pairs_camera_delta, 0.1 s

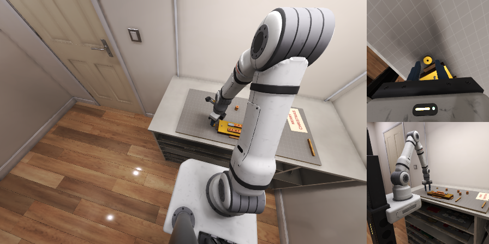R 200 -2 791, 0 53 85, 68 -62 39, 38. Base. Camera 1574, 0 -54 -84

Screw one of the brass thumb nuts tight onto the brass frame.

position x=+0 y=+6 z=+9
